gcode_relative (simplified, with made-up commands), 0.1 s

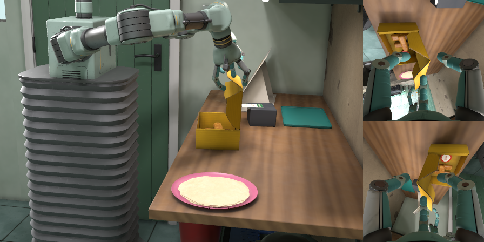R 598 -153 258, 24 41 -88, -87 49 -1, 65, tips 0 -41 147, 35 20 147, -35 21 147. L 580 135 259, 29 -37 -88, 80 60 2, 65, tips 0 41 146, 35 -20 147, -35 -20 147. Base. Camera 639 -1704 558, -13 95 -28, 99 14 2

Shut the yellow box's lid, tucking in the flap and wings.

T1 G91 G1 X2.0 Y0.7 Z1.7 A1.7 B4.8 C-4.2 S65.5
T2 G91 G1 X1.5 Y-1.9 Z0.8 A-2.7 B4.3 C4.0 S65.5
